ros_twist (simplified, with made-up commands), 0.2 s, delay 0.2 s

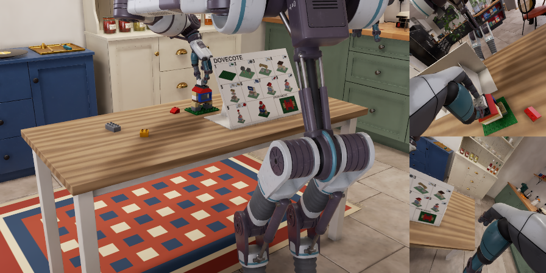R 406 -489 352, 0 0 -100, 100 0 0, 119, tips 21 -14 152, 30 130 154, 6 130 155. L 685 120 146, -2 -1 -100, 90 43 -2, 12, tips 21 -36 153, 23 -82 154, 9 -56 79. Base. Camera -1159 608 594, 90 -25 -35, -26 -97 0

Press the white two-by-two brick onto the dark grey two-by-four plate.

right_twist: {linear: {x: 0.000, y: 0.000, z: 0.000}, angular: {x: 0.00, y: 0.00, z: 0.00}}
right_gripper: {position: 0.119}
right_thumb: {thumb_x: 0.000, thumb_y: 0.000, thumb_z: 0.000}
right_index: {index_x: 0.000, index_y: 0.000, index_z: 0.000}
right_middle: {middle_x: 0.000, middle_y: 0.000, middle_z: 0.000}
left_twist: {linear: {x: 0.000, y: 0.000, z: 0.000}, angular: {x: 0.00, y: 0.00, z: 0.00}}
left_gripper: {position: 0.000}
left_thumb: {thumb_x: 0.000, thumb_y: 0.000, thumb_z: 0.000}
left_index: {index_x: 0.000, index_y: 0.000, index_z: 0.000}
left_middle: {middle_x: 0.000, middle_y: 0.000, middle_z: 0.000}
cmd_vel: {linear: {x: 0.000, y: 0.000}, angular: {z: 0.00}}
